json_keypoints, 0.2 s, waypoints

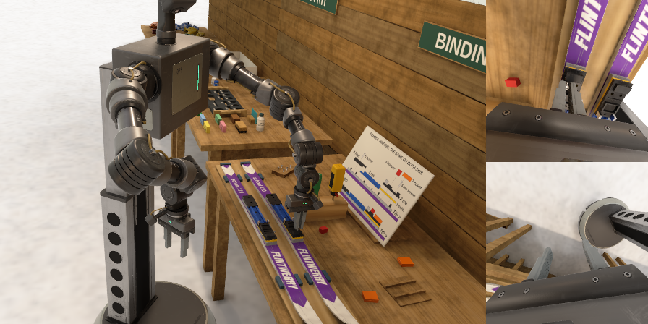R 281 -340 953, 0 0 -100, -95 31 0, 58. L 574 38 906, 0 0 -100, -79 -62 0, 8. Base. Camera 840 -1385 1836, -30 85 -44, 93 37 8
{"right": {"points": [281.5, -340.0, 1072.8, 318.4, -352.3, 952.8, 244.3, -328.3, 952.9]}, "left": {"points": [574.0, 37.2, 1025.8, 563.1, 29.0, 905.8, 584.9, 46.2, 905.8]}, "base": [0.0, 0.0, 0.000]}

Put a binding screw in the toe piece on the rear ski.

{"right": {"points": [281.8, -340.0, 1072.7, 318.6, -352.2, 952.7, 244.5, -328.3, 952.7]}, "left": {"points": [574.6, 37.0, 1025.3, 557.8, 24.2, 905.3, 591.4, 50.6, 905.4]}, "base": [0.1, 0.0, 0.000]}
